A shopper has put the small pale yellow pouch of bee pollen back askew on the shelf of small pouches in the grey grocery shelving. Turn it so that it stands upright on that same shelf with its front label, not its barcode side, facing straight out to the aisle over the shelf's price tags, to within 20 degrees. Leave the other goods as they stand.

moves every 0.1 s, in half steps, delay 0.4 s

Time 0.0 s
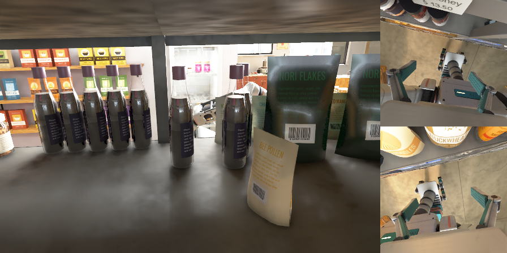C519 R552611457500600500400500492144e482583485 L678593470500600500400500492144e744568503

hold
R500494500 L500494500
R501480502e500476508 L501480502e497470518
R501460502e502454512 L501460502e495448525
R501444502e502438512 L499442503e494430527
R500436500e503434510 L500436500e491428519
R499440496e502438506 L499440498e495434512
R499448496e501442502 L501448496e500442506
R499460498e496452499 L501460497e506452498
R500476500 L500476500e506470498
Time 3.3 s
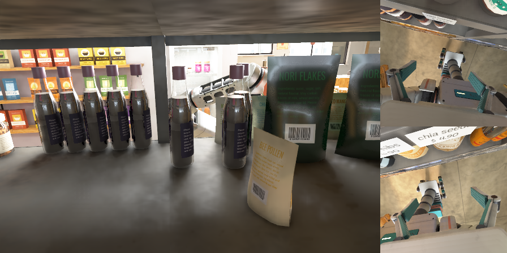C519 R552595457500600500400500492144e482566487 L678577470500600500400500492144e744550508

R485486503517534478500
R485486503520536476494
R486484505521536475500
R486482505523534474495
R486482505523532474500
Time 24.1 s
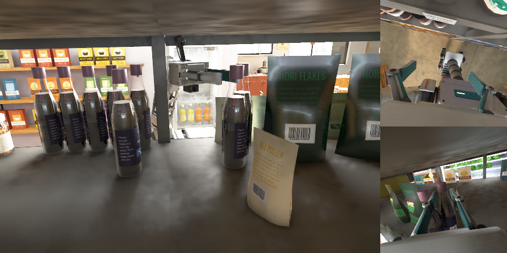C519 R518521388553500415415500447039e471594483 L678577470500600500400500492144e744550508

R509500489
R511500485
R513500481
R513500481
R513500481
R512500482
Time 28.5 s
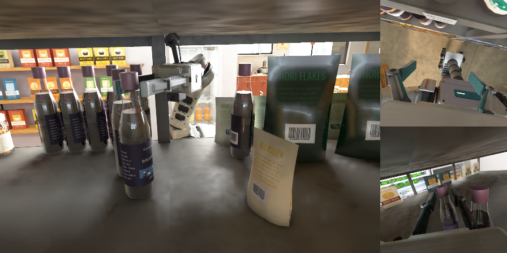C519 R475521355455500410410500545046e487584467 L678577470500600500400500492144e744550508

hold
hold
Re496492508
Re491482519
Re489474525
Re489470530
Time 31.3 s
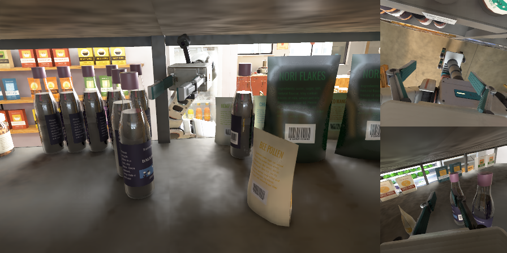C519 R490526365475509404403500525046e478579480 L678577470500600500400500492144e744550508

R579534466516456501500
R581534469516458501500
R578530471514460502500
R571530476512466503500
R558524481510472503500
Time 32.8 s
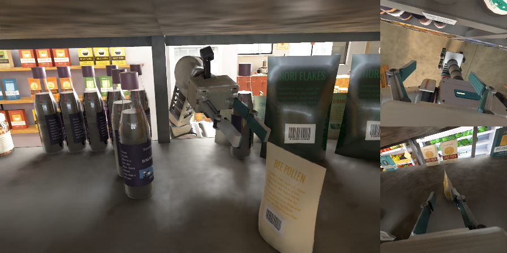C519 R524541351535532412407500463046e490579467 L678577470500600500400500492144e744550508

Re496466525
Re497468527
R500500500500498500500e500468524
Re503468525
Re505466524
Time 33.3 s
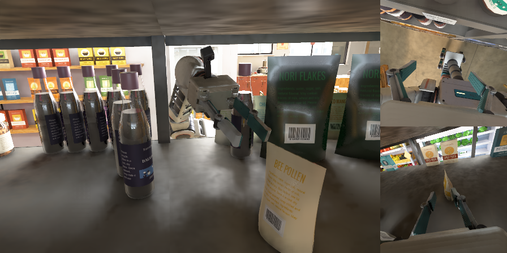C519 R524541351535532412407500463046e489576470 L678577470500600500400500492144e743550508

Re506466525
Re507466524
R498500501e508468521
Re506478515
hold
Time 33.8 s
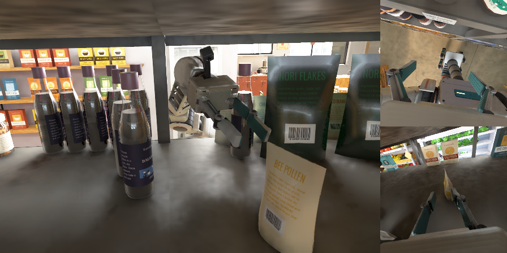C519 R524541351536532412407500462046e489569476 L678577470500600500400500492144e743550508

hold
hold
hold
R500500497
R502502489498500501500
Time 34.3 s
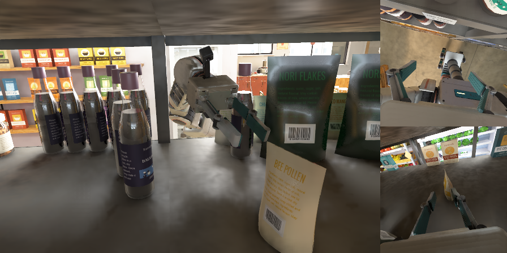C519 R524541351536532412407500462046e490564480 L678577470500600500400500492144e744550508

R504506475497500500500
R509510457493500497500
R514514441490500497500
R516516430488500497500
R517518424487500495500
R515518425487500495500
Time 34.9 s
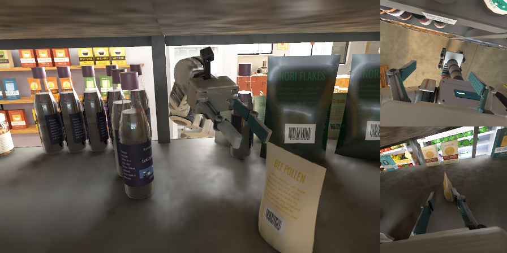C519 R524542349536532412407500462046e491564478 L678577470500600500400500492144e744550508

R513516429488500494500
R513514436489500495500
R510512446490500497500
R510510459493500497500
R505506472494500499477
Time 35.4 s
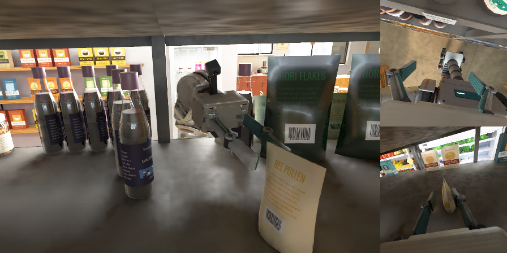C519 R527545334537524410408500462046e497568469 L678577470500600500400500492144e744550508

hold
R501500494497500500500
hold
hold
hold
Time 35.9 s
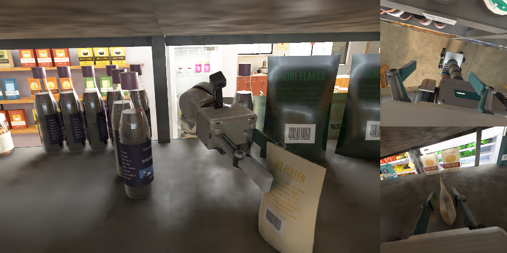C519 R529547325538518409408500462046e505573460 L678577470500600500400500492144e744550508

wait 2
R500500500
R498498501
R497494507502500499500
R493492517
R489490533500502497500
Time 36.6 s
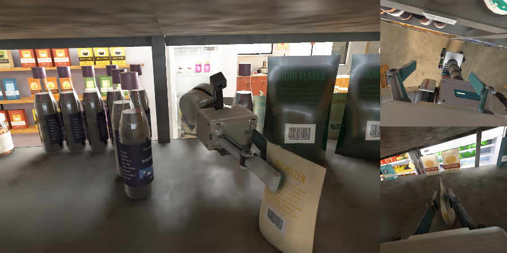C519 R529547324538517409408499462024e505574459 L678577470500600500400500492144e744550508

R485490548499504498500
R482492557499506498500
R481496560500506500500
R481498560500506500500
R480500561500506500500
R478500562500506500500
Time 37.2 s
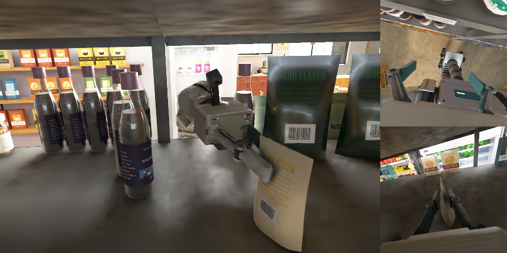C519 R527546330536517408407500463024e500573463 L678577470500600500400500492144e744550508

R478500562500506500500
R477500561
R479500557500504500500
R480502551500504500500
R485506540500504500500
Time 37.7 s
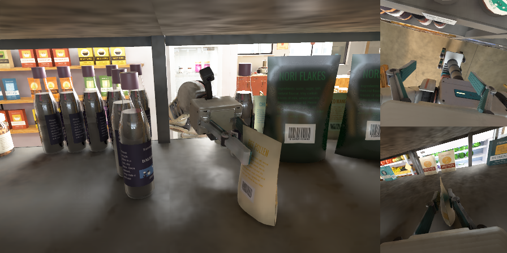C519 R523546342532517407405500468024e487570476 L678577470500600500400500492144e744550508

R490506527
R495508513
R499508506500500500516
hold
hold
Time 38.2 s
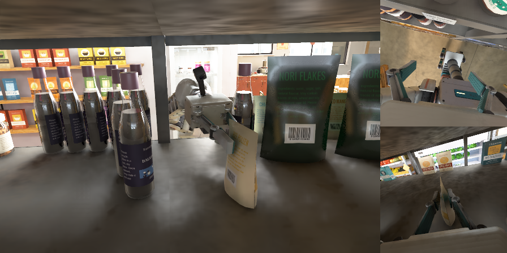C519 R519546353529517406404500471024e479571487 L678577470500600500400500492144e744550508

hold
hold
hold
R498500501503502500500
R496500505
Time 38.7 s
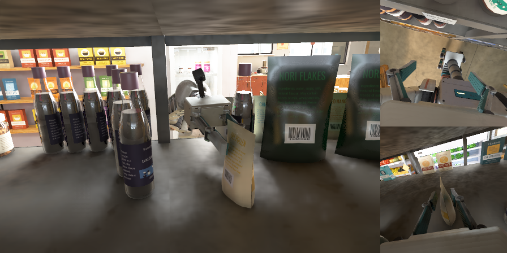C519 R519547354528517406404500471040e477572489 L678577470500600500400500492144e744550508

R491500511506504501500
R485502520510506503500
R477500523510510503500
R472502523510512503500
R466500514508516501500
R461502503507518503500
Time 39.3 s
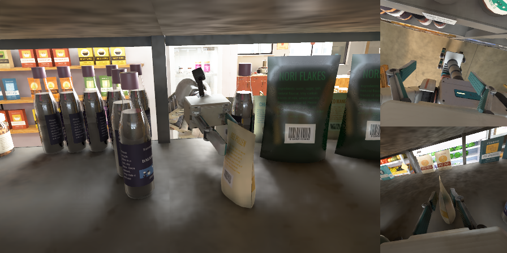C519 R518548355527519406404501473040e477572489 L678577470500600500400500492144e744550508

R457502494504520502500
R455502485503522500500
R457500481503522500500
R459500477503522500500
R461500473501520502500
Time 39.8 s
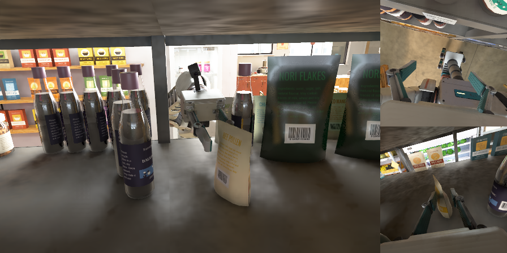C519 R512548358517525405402500482040e477569492 L678577470500600500400500492144e744550508

R465502471500520500500
R467502467500518500500
R470502465500518500500
R473500463500516500500
R476500463500514500500
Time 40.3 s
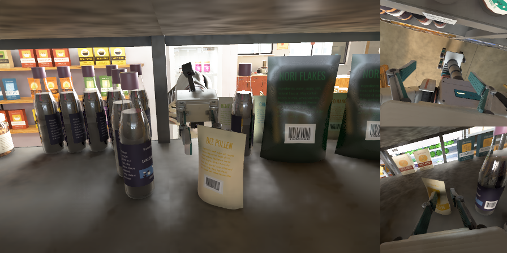C519 R503548354503526404400500497040e480566491 L678577470500600500400500492144e744550508

R481500467501510502500
R486502473500508500500
R490498483
hold
R498500497
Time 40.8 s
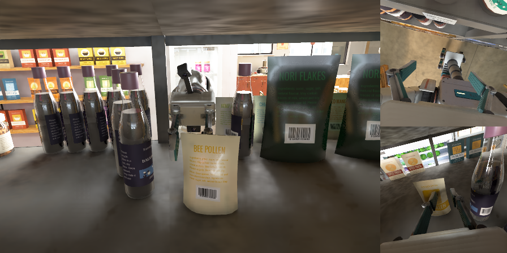C519 R497548347492527404400500508040e485564486 L678577470500600500400500492144e744550508

hold
hold
R500498503
R500494510500502500500
R497484524498504501500
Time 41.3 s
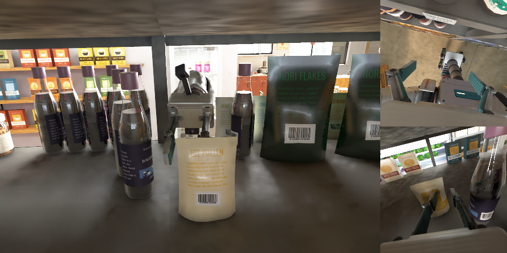C519 R496548344490527404401501511040e488563483 L678577470500600500400500492144e744550508

R496472542497506502500
R492458557494508502503
R487446568491512501500
R482438572487518502505
R473432569483524504500
R460426561482528506500
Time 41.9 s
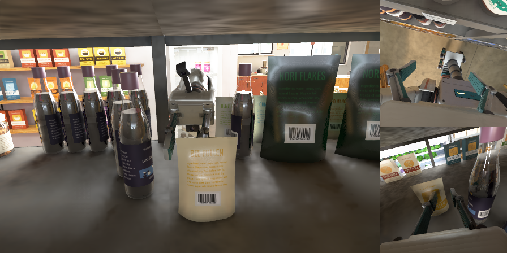C519 R495546347488526404401500513040e486563486 L678577470500600500400500492144e744550508

R445424547479532508500
R436428524479532508500
R432440494480528507500
R438456468485522506500
R448474451488516504500
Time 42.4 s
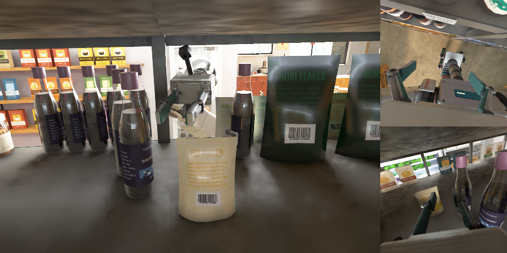C519 R491533361475516405403500525045e483560495 L678577470500600500400500492144e744550508

R462488451491510504500
R474496460
R484498474497502502482
hold
hold
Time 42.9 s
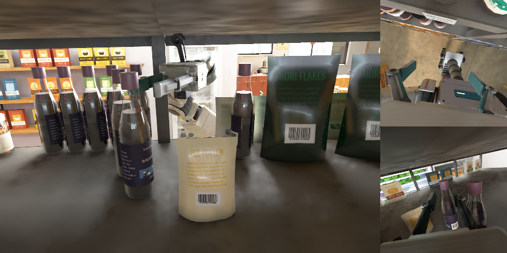C519 R478522360458503410409500542045e487558492 L678577470500600500400500492144e744550508

hold
hold
hold
hold
hold
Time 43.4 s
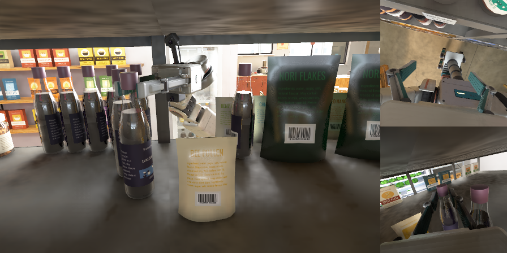C519 R474521355455500411410500545031e489558488 L678577470500600500400500492144e744550508

R501498502
R503494500
R509492506498496501500
R523488511498488501500
R540486521497478500500
R558488530499468498500
R572492535500460500500
R580494536498456501500
R582496535498454501500
R583496537498454501500
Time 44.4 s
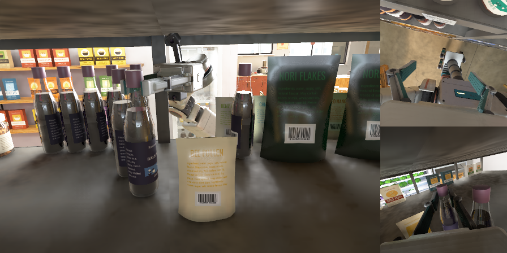C519 R477520356460500408408500540031e488559489 L678578469500600500400500492144e744550508

R583496537498454501500
R584496538498454501500
R582496540497452500500
R581496541499452498500
R579498545500452500500
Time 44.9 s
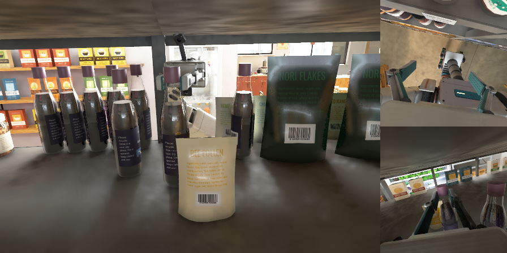C519 R493520363489500401401500511031e479564496 L678577470500600500400500492144e744550508

R574498548498452501500
R567496553498454501500
R556498551497456500500
R544500545499464498500
R528504532499474498500
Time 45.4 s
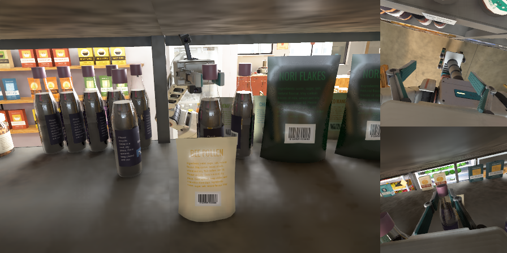C519 R509520371521500402402500479031e473571498 L678577470500600500400500492144e744550508

R517506520498484501500
R509506509
R505506504498496501510
R501504502499498498507
hold
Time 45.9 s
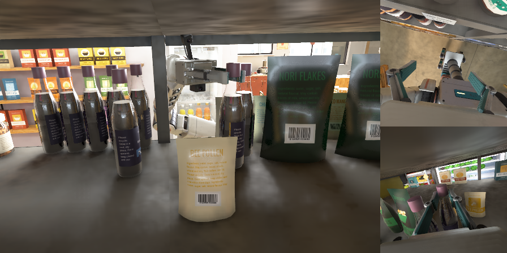C519 R520520380548500412412500452031e470577497 L678577470500600500400500492144e744550508

hold
hold
R500502497
hold
hold
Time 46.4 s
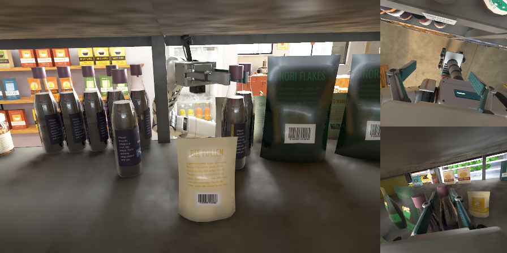C519 R521521382551499414414500449038e470579497 L678577470500600500400500492144e744550508

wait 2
R498500501
R496500508500502500500
R490500517500506500500
R479500530500512500500
R468500535500520500503
R460500536500528500500
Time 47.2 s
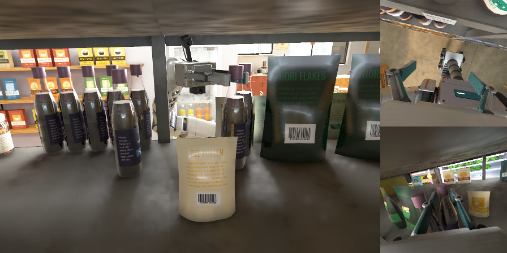C519 R521521382551499414414500449038e470579497 L678577470500600500400500492144e744550508

R452502529500536500500
R447502518501542502500
R440502506503546500500
R439502497503548500500
R438500493502548499500
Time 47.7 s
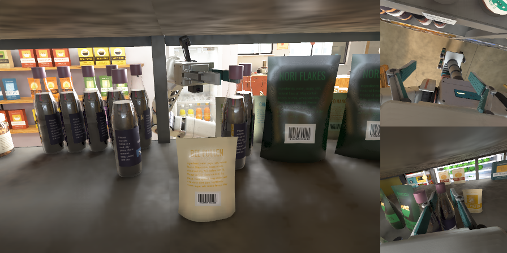C519 R517521387542499409409500458041e467581502 L678577470500600500400500492144e744550508

R441500490500548500500
R444500491500548500503
R446500490500550500503
R446500490500550500500
R445500488498550501500
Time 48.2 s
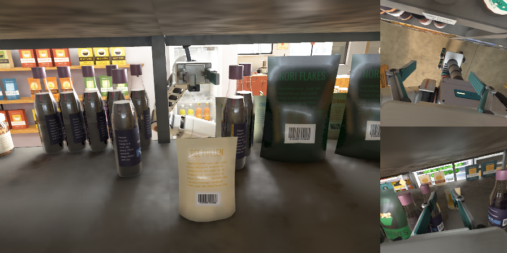C519 R506522389516500401401500484041e466580506 L678577470500600500400500492144e744550508

R442502485497548502500
R439500480494548502500
R439502477496548501500
R441502476497550500500
R443498479500548500500
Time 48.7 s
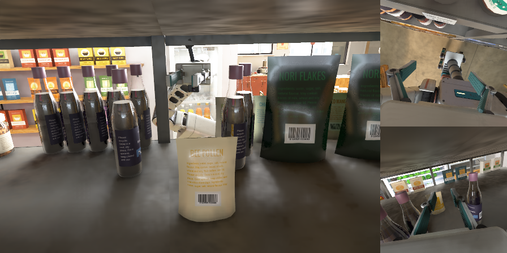C519 R494522386478500402402500522044e470574504 L678577470500600500400500492144e744550508

R442498485502548499500
R440494489503542498500
R438496485503534498500
R439500480502522499500
R445504471
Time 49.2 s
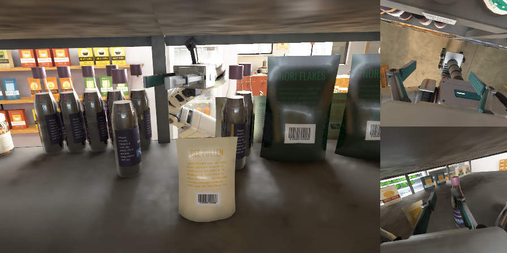C519 R481522382446498416416500554044e477567497 L678577470500600500400500492144e744550508

R453506469500502500500
R467506474500498500500
R481504484500496500483
hold
hold
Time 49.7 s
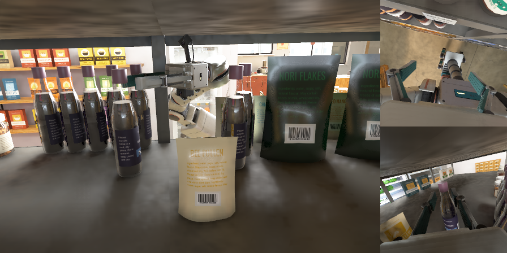C519 R469522378429501429429500571044e483563491 L678577470500600500400500492144e744550508

hold
hold
hold
hold
hold
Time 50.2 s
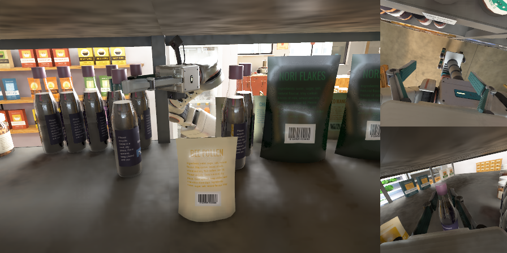C519 R465523374430500428428500570030e483564489 L678577470500600500400500492144e744550508

R500500500
R500496500
R508492497
R522488497499494498500
R544486496498486501500
R563486499498476501500
R576490503498468501500
R579494507500460500500
R576496514500456500500
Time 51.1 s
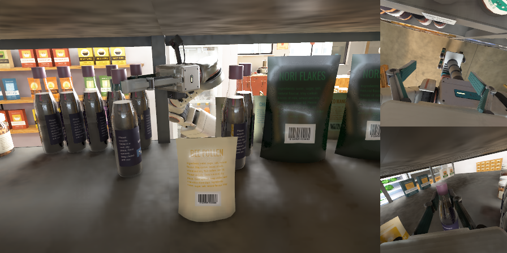C519 R465522374431501428428500569030e484563489 L678577470500600500400500492144e744550508

R573496527498454501500
R570496539498456501500
R564498548498458501500
R554500548500466500500
R539504541498476501500
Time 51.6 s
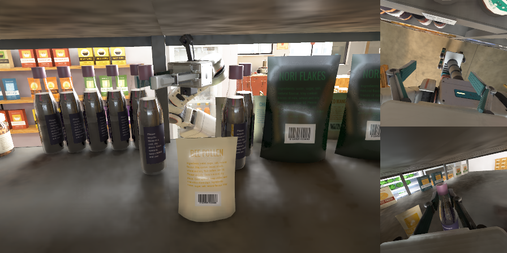C519 R480521374448501414414500552030e480566492 L678577470500600500400500492144e744550508

R524508527500484500500
R512508513
R506508505500496500515
R501504502
hold
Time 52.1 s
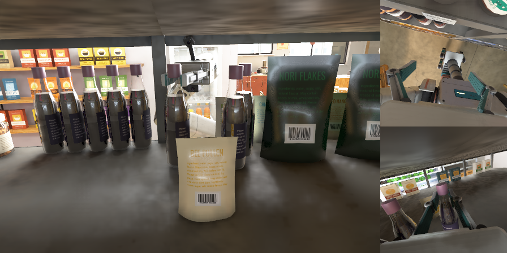C519 R492521383473501404404500527030e472573499 L678577470500600500400500492144e744550508

hold
hold
hold
hold
hold
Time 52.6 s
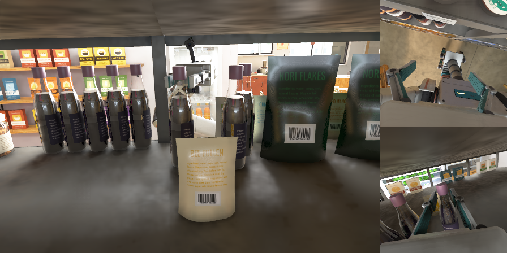C519 R494522385477500403403500523046e470575501 L678577470500600500400500492144e744550508

R502500503
R503500508
R505498521
R510496537500498500500
R512494555500496500500
R514492571500494500500
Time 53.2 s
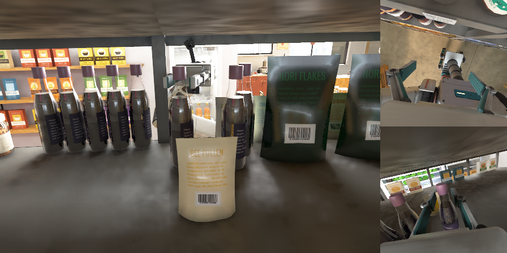C519 R494523385477501403403500523046e470575501 L678577470500600500400500492144e744550508

R515494583500494500504
R516496592502492499500
R514498596502490499508
R512500600504488499500
R509504602504486499504
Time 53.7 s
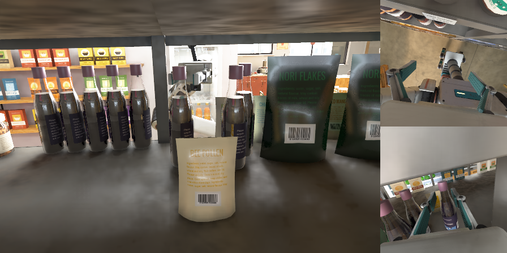C519 R496522394479500402402500521046e468578504 L678577470500600500400500492144e744550508

R504508603507482500500
R502510602507480500503
R500512600507480500500
R500512589507482500500
R500510569507486500500
